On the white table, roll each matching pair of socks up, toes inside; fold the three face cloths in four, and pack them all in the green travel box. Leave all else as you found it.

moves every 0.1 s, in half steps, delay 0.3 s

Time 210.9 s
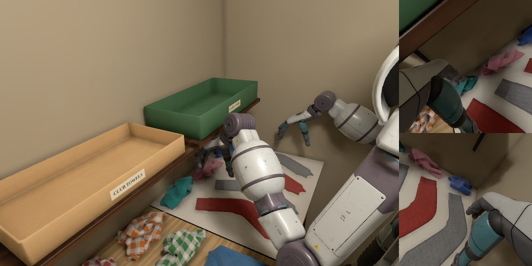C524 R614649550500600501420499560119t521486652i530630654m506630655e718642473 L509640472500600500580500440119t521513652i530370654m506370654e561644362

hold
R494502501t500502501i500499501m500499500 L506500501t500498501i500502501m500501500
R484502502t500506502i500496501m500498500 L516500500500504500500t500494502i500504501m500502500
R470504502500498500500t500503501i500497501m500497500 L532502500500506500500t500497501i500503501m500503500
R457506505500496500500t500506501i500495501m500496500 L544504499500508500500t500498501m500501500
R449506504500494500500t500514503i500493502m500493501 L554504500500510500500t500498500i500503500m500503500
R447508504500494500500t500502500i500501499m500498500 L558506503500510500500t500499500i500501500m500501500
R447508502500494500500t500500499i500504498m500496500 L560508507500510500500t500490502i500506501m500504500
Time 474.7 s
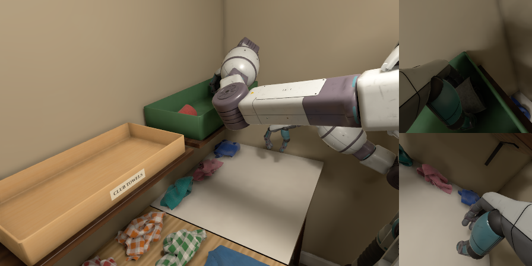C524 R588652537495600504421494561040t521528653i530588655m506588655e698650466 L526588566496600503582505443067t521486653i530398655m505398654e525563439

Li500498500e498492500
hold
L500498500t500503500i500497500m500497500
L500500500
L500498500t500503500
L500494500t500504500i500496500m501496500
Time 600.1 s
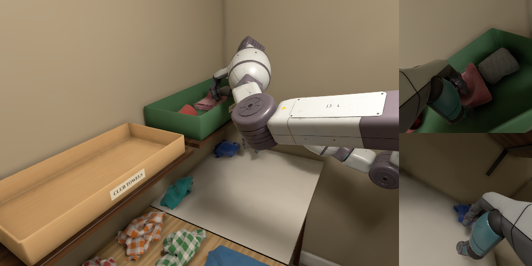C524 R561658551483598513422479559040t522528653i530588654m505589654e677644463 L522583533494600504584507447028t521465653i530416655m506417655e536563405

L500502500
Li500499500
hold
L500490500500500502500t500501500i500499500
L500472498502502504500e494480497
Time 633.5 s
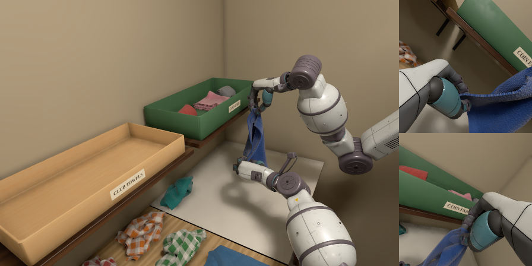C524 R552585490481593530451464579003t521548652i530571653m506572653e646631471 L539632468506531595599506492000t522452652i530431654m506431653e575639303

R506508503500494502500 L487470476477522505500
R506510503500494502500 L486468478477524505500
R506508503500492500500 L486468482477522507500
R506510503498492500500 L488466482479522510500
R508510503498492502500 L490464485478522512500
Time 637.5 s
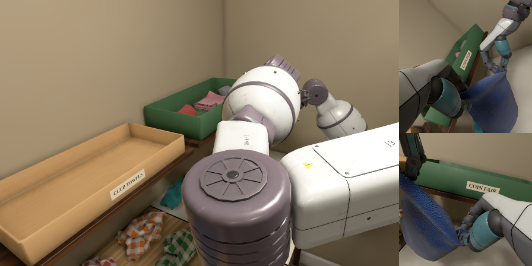C524 R555607484458590485423474559003t522548652i530571653m506572653e678645460 L532582449471594518514523404001t523452652i530431654m506431653e510551307

R500502500500498502500t499495501i500503501m500504501 L500498500500500504500
R500502500498498502500t499493501 L502498500499500506500
R502502500498498502500t499489501i500507501m500506501 L502498500499500506500
R504502500496498502500t499493501i500503500m500502500
R504504500496498502500t499494501i500505500m500504500 L500498500498500504500
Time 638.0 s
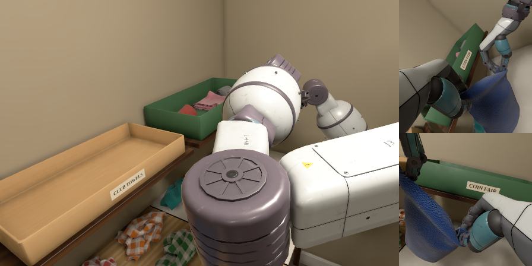C524 R555607484458589484423474558009t522544652i530574654m506574654e679645460 L531582449469593518513523404001t523452652i530431654m506431653e509551308

R504504500496500502500t500499500i500502500m500501500 L500498500497498506500
R504504500496500504500t500497500i500505500m500505500 L500498500499498506500
R506504501494500503500t500499500i500501500m500501500 L502500500499500506500
R508506499492500503500t500496500i500504500m500504500 L500500500500500504500
R508508499491500505500t500499500i500501500m500501500 L502498500500500504500
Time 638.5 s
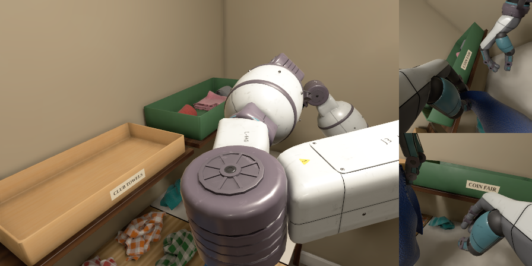C524 R555608484457588480423475558022t521536653i530579654m506579654e680646459 L531581449465592517513522403001t523452652i530431654m506431653e509551310

R512516499489500505500t500496500i500505500m500505500 L500500500500498504500
R514522500485502506500t500499500i500501500m500501500 L502500500499498506500
R518528500483506508500t500496500i500503500m500504500 L502498500499498506500
R522534499479508510500t500498500i500501500m500501500
R526536499477508511500t500497500i500503500m500503500e550514452 L500498500500500504500
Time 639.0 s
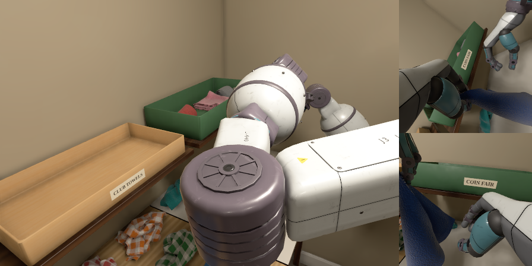C524 R558610483453584473424477561031t521533653i530584654m506584654e685647455 L531581449461591516513523403001t523452652i530431654m506431653e509551311

R529540497474508513500i500501500m500501500e563510459 L500498500499500506500
R530546498472510513500t501498500i500502500m500502500e568508456
R532552498470510513500e572506454 L504500500500498504500
R532552498470512515500t500498500m500502500e571504446 L502498500500498504500t500492498
R534554498470512515500i500501500e575500448 L502500500499498506500
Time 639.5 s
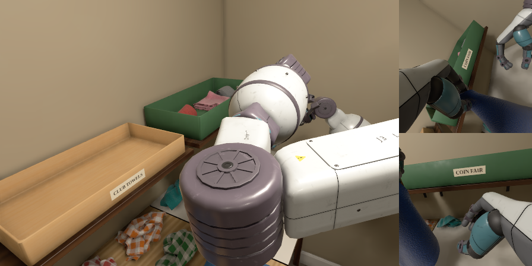C524 R564620482443572460430483570036t521530653i530586655m506586654e698651443 L531581449457589515512523403001t523452652i530431654m506431653e509551312

R531546496472510513500t500499500e558498451 L500500500
R522534499479508510500e539498460 Lm500501500
R512518499e517500474 Li500507498
R504510498496502502500e507502489
Lt500492497
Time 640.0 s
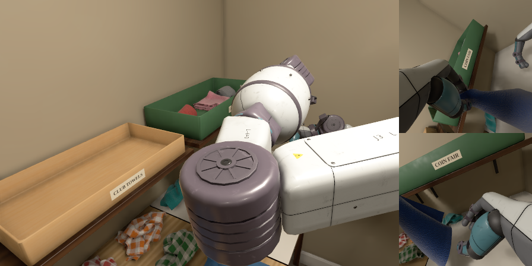C524 R571630481432554451438493578040t521528653i530588655m506588654e713651431 L532580449454588515513523404000t523451652i530431654m506431653e509551313

hold
L500496500500500502500
L500498500
hold
hold
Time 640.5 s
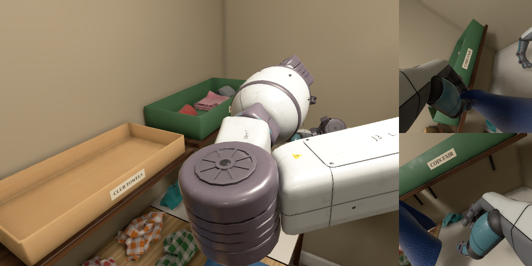C524 R571631481431553450439494579040t521528653i530588655m506588654e714651430 L532581449454588515513523403000t523452652i530431654m506432653e508551313

hold
hold
hold
hold
hold
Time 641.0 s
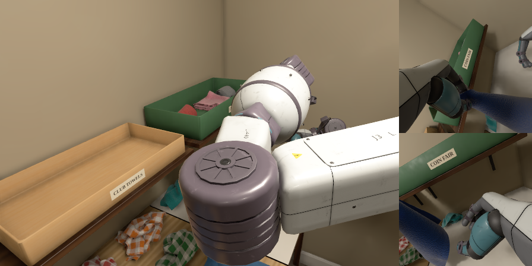C524 R571631481431553450439494579040t521528653i530588655m506588654e714651430 L531581449454587514513523403000t522452652i530431654m506432653e508551314

hold
hold
hold
hold
hold
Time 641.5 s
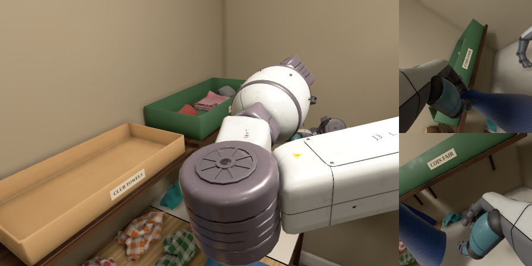C524 R571631481431553450439494579040t521528653i530588655m506588654e714651430 L532581449454587514513523403000t522452652i530431654m506432653e508551314

hold
hold
hold
hold
hold
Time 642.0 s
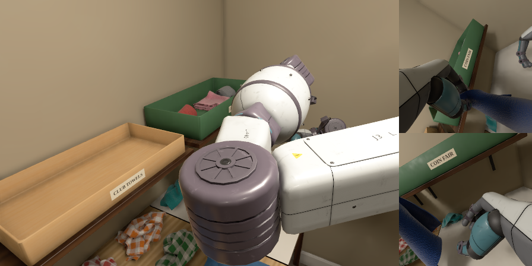C524 R571631481431553450439494579040t521528653i530588655m506588654e714651430 L532581449454587514513523403000t522452652i530431654m506432653e508551314

hold
hold
hold
hold
hold
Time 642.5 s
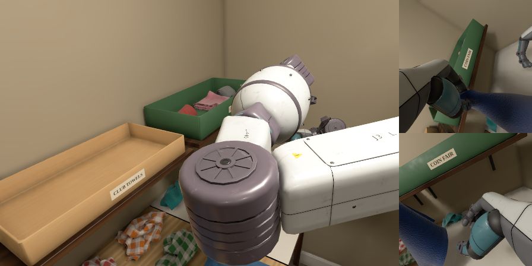C524 R571631481431553450439494579040t521528653i530588655m506588654e714651430 L532581449454587514513523403000t522452652i530431654m506432653e508551314

hold
hold
hold
hold
hold
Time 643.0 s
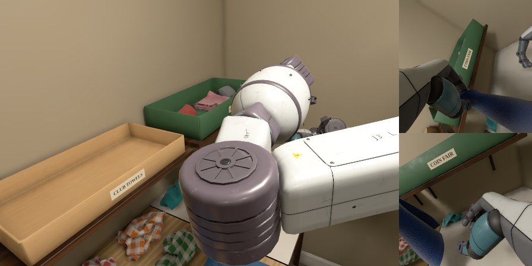C524 R571631481431553450439494579040t521528653i530588655m506588654e714651430 L532581449454587514513523403000t522452652i530431654m506432653e508551314

hold
hold
hold
hold
hold
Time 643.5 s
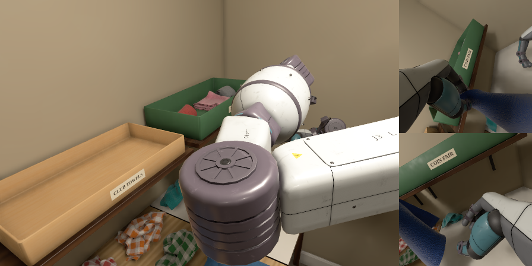C524 R571631481431553450439494579040t521528653i530588655m506588654e714651430 L532581449454587514513523403000t522452652i530431654m506432653e508551314

hold
hold
hold
hold
hold
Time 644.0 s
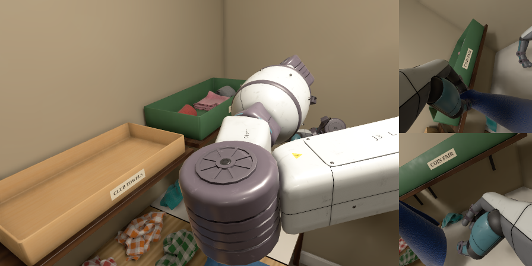C524 R571631481431553450439494579040t521528653i530588655m506588654e714651430 L532581449454587514513523403000t522452652i530431654m506432653e508551314

hold
hold
hold
hold
hold
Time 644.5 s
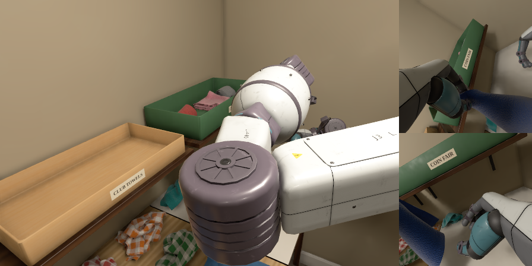C524 R571631481431553450439494579040t521528653i530588655m506588654e714651430 L532581449454587514513523403000t522452652i530431654m506432653e508551314

hold
hold
hold
hold
hold
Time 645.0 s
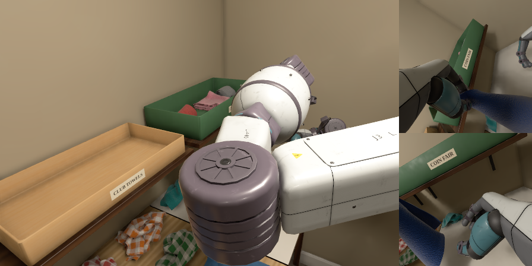C524 R571631481431553450439494579040t521528653i530588655m506588654e714651430 L532581449454587514513523403000t522452652i530431654m506432653e508551314

hold
hold
hold
hold
hold
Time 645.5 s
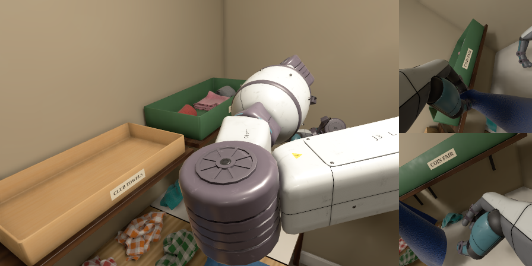C524 R571631481431553450439494579040t521528653i530588655m506588654e714651430 L532581449454587514513523403000t522452652i530431654m506432653e508551314

hold
hold
hold
hold
hold
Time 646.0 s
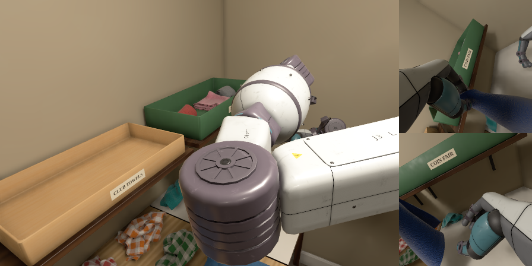C524 R571631481431553450439494579040t521528653i530588655m506588654e714651430 L532581449454587514513523403000t522452652i530431654m506432653e508551314

hold
hold
hold
hold
hold
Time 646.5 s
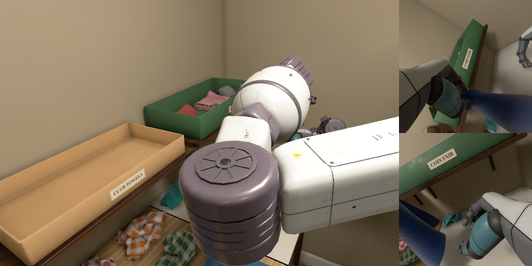C524 R571631481431553450439494579040t521528653i530588655m506588654e714651430 L532581449454587514513523403000t522452652i530431654m506432653e508551314

hold
hold
hold
hold
hold
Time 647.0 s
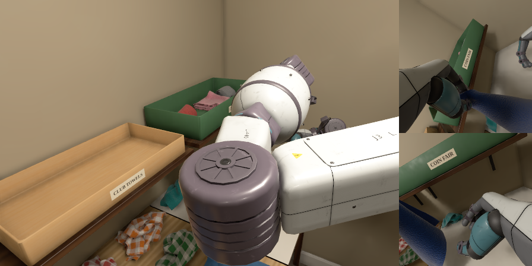C524 R571631481431553450439494579040t521528653i530588655m506588654e714651430 L532581449454587514513523403000t522452652i530431654m506432653e508551314

hold
hold
hold
hold
hold
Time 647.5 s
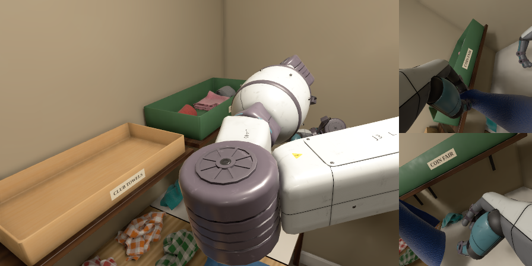C524 R571631481431553450439494579040t521528653i530588655m506588654e714651430 L532581449454587514513523403000t522452652i530431654m506432653e508551314

hold
hold
R486500500498496502500
R468498500496494502500
R447496502494490503500
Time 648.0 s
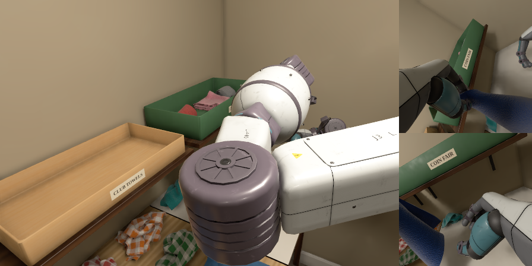C524 R571631481431553450439494579040t521528653i530588655m506588654e714651430 L532581449454587514513523403000t522452652i530431654m506432653e508551314

R434496500491486505500t500499500i500501500
R425496501491484505500
R425496501491484505500
R427496501491486505500
R427496501491486505500m500501500e428494534
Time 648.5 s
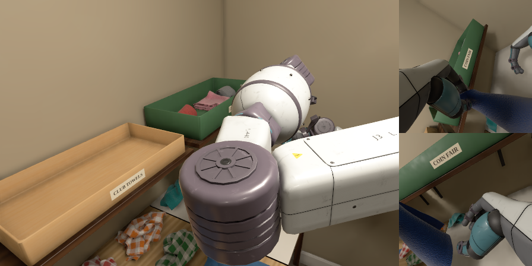C524 R558630481435548441432497573040t521528653i530588655m506588654e703651439 L531581449454587514513523403000t522452652i530431654m506432653e508551314

R425494501491486505500e433490542
R427494501491486505500e450480565
R441498501494488503500e465480560
R457498503494492501500e469486537
R478498499496496502500
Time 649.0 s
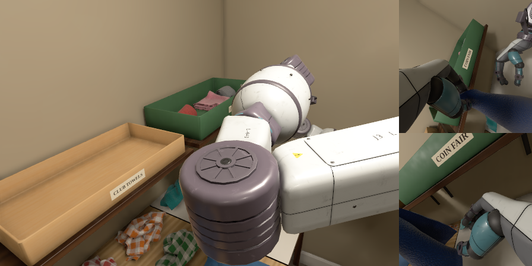C524 R540629481442540429423499563041t521527653i530589655m506589654e687649451 L531581449454587514513523403000t522452652i530431654m506432653e508551314

R492498499
hold
hold
hold
hold
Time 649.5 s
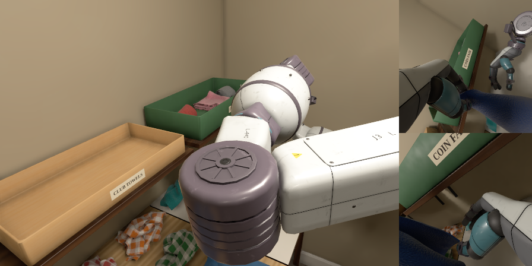C524 R535628481444537426420500560041t521527653i530589655m506589654e683647456 L532581449454587514513523403000t522452652i530431654m506432653e508551314

hold
hold
hold
hold
hold
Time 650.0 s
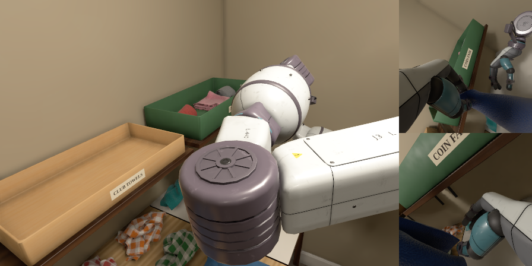C524 R535628481444537426420500560041t521527653i530589655m506589654e683647456 L531581449454587514513523403000t522452652i530431654m506432653e508551314

hold
hold
hold
hold
hold
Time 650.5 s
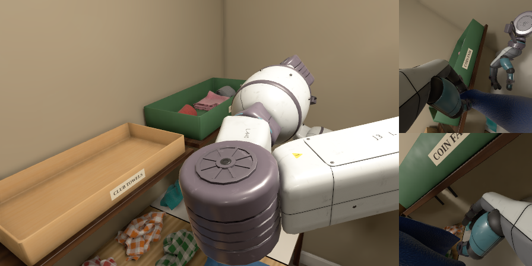C524 R535628481444537426420500560041t521527653i530589655m506589654e683647456 L532581449454587514513523403000t522452652i530431654m506432653e508551314

hold
hold
hold
hold
hold
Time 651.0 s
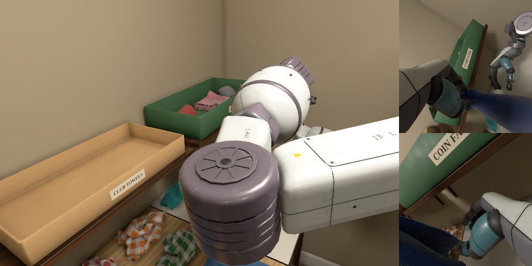C524 R535628481444537426420500560041t521527653i530589655m506589654e683647456 L532581449454587514513523403000t522452652i530431654m506432653e508551314

hold
hold
hold
hold
hold
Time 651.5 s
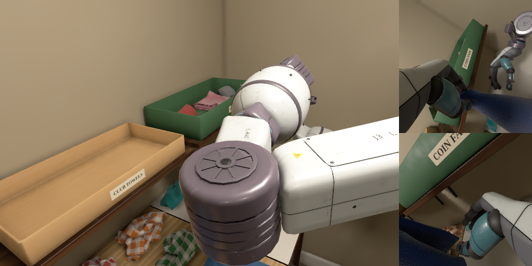C524 R535628481444537426420500560041t521527653i530589655m506589654e683647456 L532581449454587514513523403000t522452652i530431654m506432653e508551314

hold
hold
hold
hold
hold
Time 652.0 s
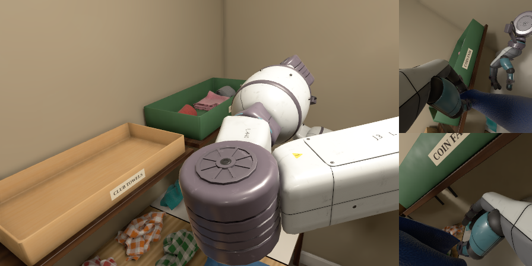C524 R535628481444537426420500560041t521527653i530589655m506589654e683647456 L532581449454587514513523403000t522452652i530431654m506432653e508551314

hold
hold
hold
hold
hold
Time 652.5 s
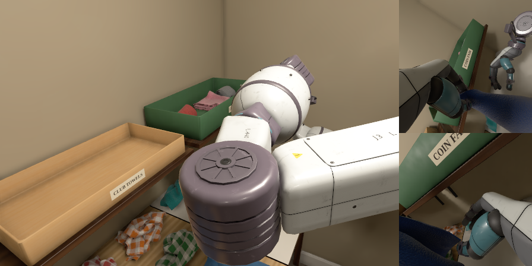C524 R535628481444537426420500560041t521527653i530589655m506589654e683647456 L532581449454587514513523403000t522452652i530431654m506432653e508551314

hold
hold
hold
hold
hold
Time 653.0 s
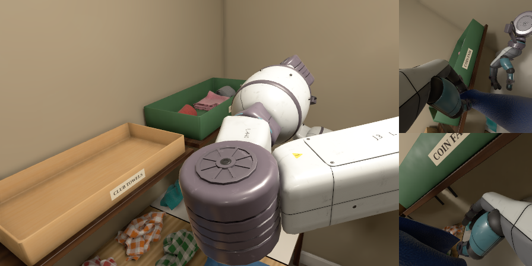C524 R535628481444537426420500560041t521527653i530589655m506589654e683647456 L532581449454587514513523403000t522452652i530431654m506432653e508551314

hold
R491502495500498500500m500499500
R481506488502496500500t500502500i500498500m500498500
R471510476502494500500t500503500m500499500
R465512470500494500500t501507499i500496499m500499499
R464512465500496500500t500499500i499500500m500500501
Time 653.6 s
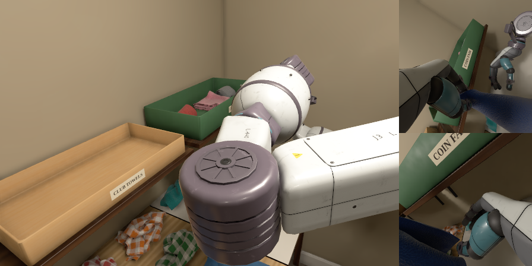C524 R534628481445537426420500560041t521527653i530589655m506589654e681647456 L532581449454587514513523403000t522452652i530431654m506432653e508551314

R466512462t500502500i500498500m500498500e482498500
R469512458t499499501i500501501m500500501e490498501
R473512458500500500500m500499500e497496508
R480508463i500499500m500499500e499496510
R487506472i500499500e505496513
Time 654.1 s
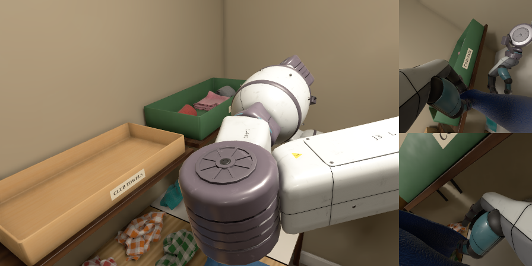C524 R525631472447538424418500557036t522531653i530586654m506587655e676646456 L531581449454587514513523403000t522452652i530431654m506432653e508551314

R494504485
hold
hold
hold
hold
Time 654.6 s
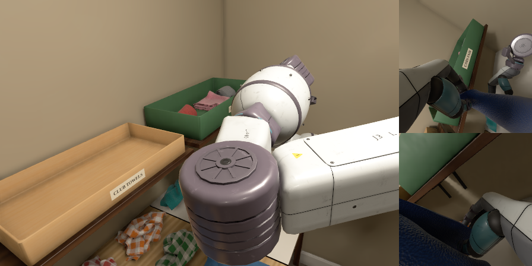C524 R521633466447538424418500557035t521531654i530586655m506586655e676646458 L531581449454587514513523403000t522452652i530431654m506432653e508551313

hold
hold
hold
hold
hold
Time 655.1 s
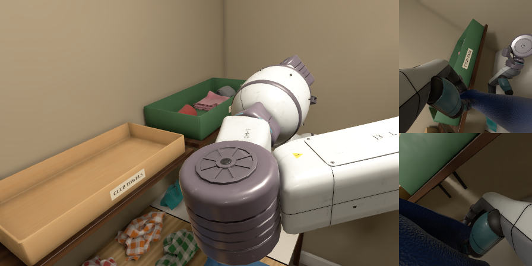C524 R521633466447538424418500557035t521531654i530586655m506586655e676646458 L532581449454587514513523403000t522452652i530431654m506432653e508551313

hold
hold
hold
hold
hold
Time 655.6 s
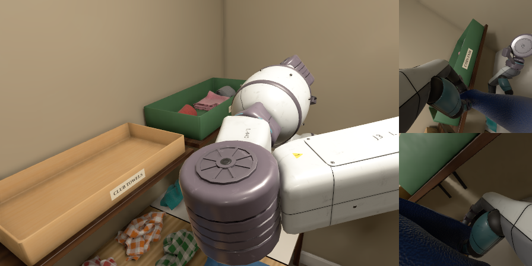C524 R521633466447538424418500557035t521531654i530586655m506586655e676646458 L532581449454587514513523403000t522452652i530431654m506432653e508551313

hold
hold
hold
hold
hold
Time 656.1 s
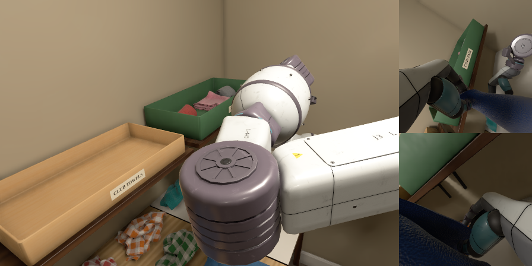C524 R521633466447538424418500557035t521531654i530586655m506586655e676646458 L532581449454587514513523403000t522452652i530431654m506432653e508551313

hold
hold
hold
hold
hold
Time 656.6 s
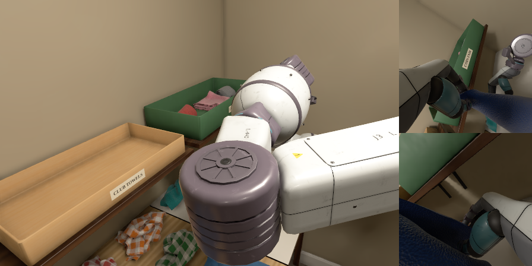C524 R521633466447538424418500557035t521531654i530586655m506586655e676646458 L532581449454587514513523403000t522452652i530431654m506432653e509551313

hold
hold
hold
hold
hold
hold
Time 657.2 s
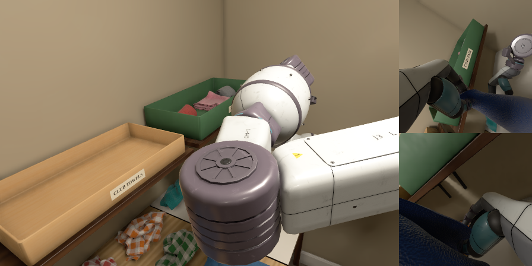C524 R521633466447538424418500557035t521531654i530586655m506586655e676646458 L532581449454587514513523403000t522452652i530431654m506432653e509551313

hold
Rt500502500i500499500m500499500
hold
Rt501506498i500496499m500498499
Rt500502500i500497500m500498500
Rt500502500i500496500m500495500
Rt500502500i500499500m500499500
Rt499500500i500499500m500499500
Rt500501500i500499500m500499500
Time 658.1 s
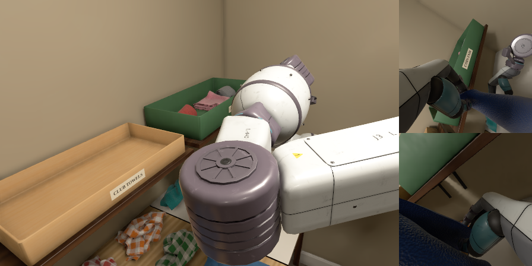C524 R521633466447538424418500557028t522535653i530582655m506583654e676646458 L532581449454587514513523403000t522452652i530431654m506432653e509551313

Rt500504499i500496499m500498499
Rt500501500i500499500m500499500
Rt500499500
Rt500502500i500499500m500499500
Rt500500501i500499500m500499500
Rt500501500m499500500
Rt500504499i500497500m500498500
Rt500502500i500499500m500499500
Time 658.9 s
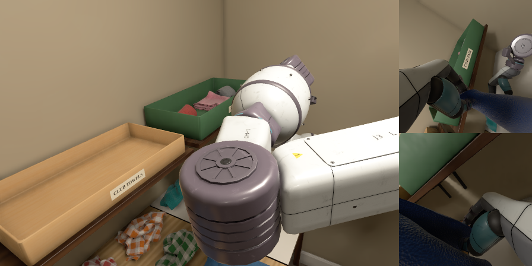C524 R521633466447538424418500557021t522538653i530578654m506580654e676646458 L532581449454587514513523403000t522452652i530431654m506432653e509551313

Rt500502500i500497500m500496500
Rt500501500i500499500m500499500
Rt500506498i500496499m500498499
Rt500501500i500499500m500498500
Rt500501500i500499500m500499500
Rt500503499i500498499m500499500
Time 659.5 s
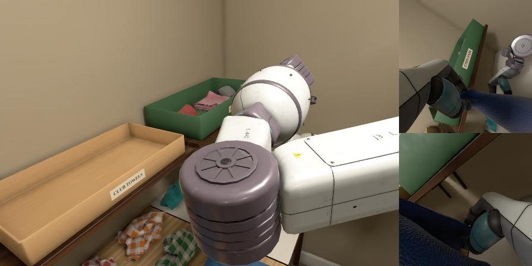C524 R521633466447538424418500557016t522540653i530576654m506578654e676646458 L532581449454587514513523403000t522452652i530431654m506432653e509551313

Rt500500501i500498501m500499501
Rt500499500i500501500m500501500
Rt500501500i500499500m500499500
Rt500500501i500499500m500498500
Rt500501500i500499500m500499500
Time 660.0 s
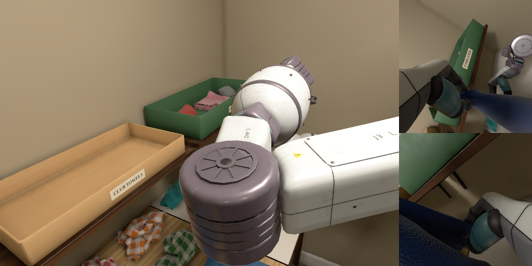C524 R521633466447538424418500557011t522543652i530573654m506576654e676646458 L532581449454587514513523403000t522452652i530431654m506432653e509551313

Rt500504499i500497499m500499499
Rt500499500i500501500m501500500
Rt500501501i500499501m500496501
Rt500499500i500501500m500500501
Rt500506498i500496499m500498499
Rt501512496i500492497m500497498
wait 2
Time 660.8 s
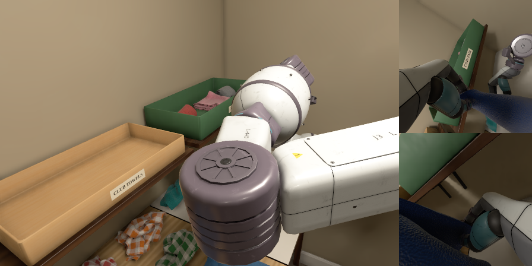C524 R521633466447538424418500557007t522545653i530572654m506573655e676646458 L532581449454587514513523403000t522452652i530431654m506432653e509551313

hold
hold
hold
Rm500499500
hold
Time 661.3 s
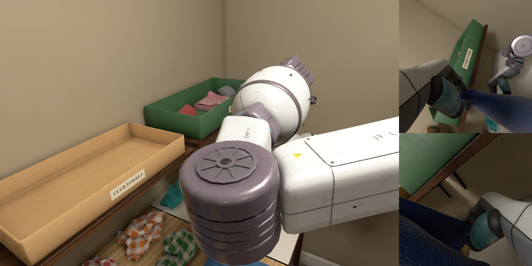C524 R521633466447538424418500557001t522549652i530570654m506571653e676646458 L532581449454587514513523403000t522452652i530431654m506432653e509551313

hold
hold
hold
hold
R507500505504500496500 L498502498502506498500
